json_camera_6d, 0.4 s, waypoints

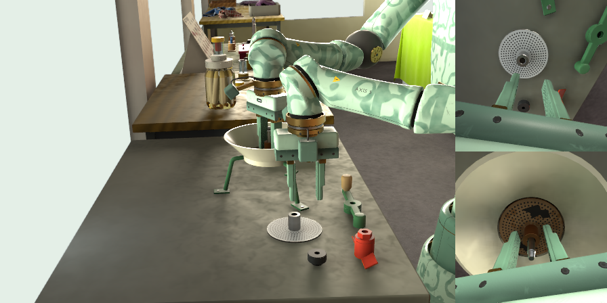R 93 -13 1217, 5 94 33, -50 -26 83, 38. L 145 77 1017, 5 95 32, 100 -5 -3, 37. Base. Camera 494, -5 -94 -32
{"right": {"position": [0.093, -0.013, 1.217], "rotation": [-0.865, 0.201, -0.459, -0.499, -0.263, 0.826], "gripper": 0.038}, "left": {"position": [0.145, 0.077, 1.017], "rotation": [0.013, -0.321, 0.947, 0.999, -0.045, -0.029], "gripper": 0.037}, "base": [0.000, 0.000, 0.000]}

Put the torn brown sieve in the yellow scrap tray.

{"right": {"position": [0.093, -0.013, 1.216], "rotation": [-0.865, 0.201, -0.459, -0.499, -0.262, 0.826], "gripper": 0.038}, "left": {"position": [0.128, 0.082, 1.038], "rotation": [0.014, -0.321, 0.947, 0.999, -0.040, -0.028], "gripper": 0.037}, "base": [0.000, 0.000, 0.000]}
